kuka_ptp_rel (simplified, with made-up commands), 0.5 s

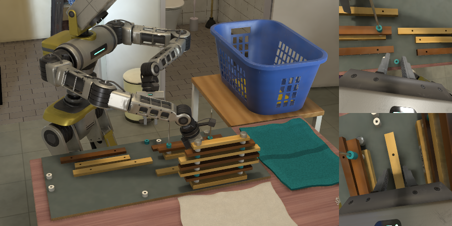R joints 90 20 -111 52 -69 51 -18, 645 -125 57, 28 29 -91, 70 -71 0, 40. L joints 87 20 -95 112 -114 59 39, 395 -80 114, 26 -47 -85, -87 -49 0, 31. Torso joints 438. Base. Camera 1239 -1577 1112, -40 78 -49, 89 46 1

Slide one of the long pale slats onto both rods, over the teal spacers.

R: PTP_REL {A1 -0.04, A2 0.01, A3 -0.10, A4 0.19, A5 -0.20, A6 -0.26, A7 0.01}
L: PTP_REL {A1 0.35, A2 0.15, A3 0.24, A4 2.86, A5 -1.29, A6 1.58, A7 2.94}
